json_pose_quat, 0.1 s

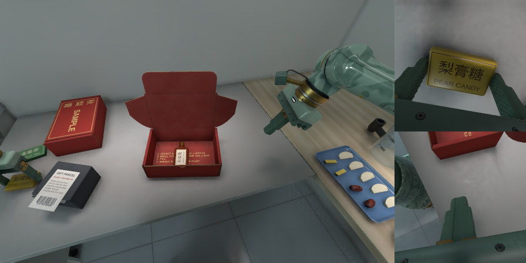R 477 -206 189, 1 42 -91, 100 2 2, 0. L 408 583 20, -1 0 -100, 17 -98 -1, 85. Base. Head 0 48. Camera 147 0 547, 67 0 -74, 0 -100 0
{"right": {"position": [0.477, -0.206, 0.189], "rotation": [0.147, -0.683, -0.698, -0.158], "gripper": 0.000}, "left": {"position": [0.408, 0.583, 0.020], "rotation": [0.002, -0.996, -0.087, 0.005], "gripper": 0.085}, "base": [0.000, 0.000, 0.000], "head": [-0.001, 0.837]}

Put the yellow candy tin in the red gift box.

{"left": {"position": [0.408, 0.583, 0.032], "gripper": 0.081}}
